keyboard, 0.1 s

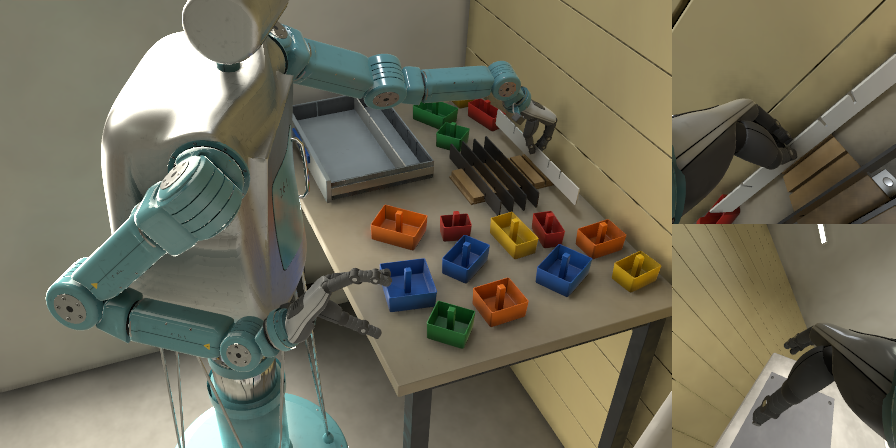R 37 815 823, 99 10 -10, 10 -99 -1, 96, tips 15 -12 123, 21 106 124, 4 106 125. L 448 1031 1560, 0 100 0, -95 0 -32, 0, tips 15 -38 124, 21 -51 125, 4 -52 125. Base. Camera 1107, -2 62 78, 100 3 0

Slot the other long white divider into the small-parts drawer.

L> a9 r18 w3 e3
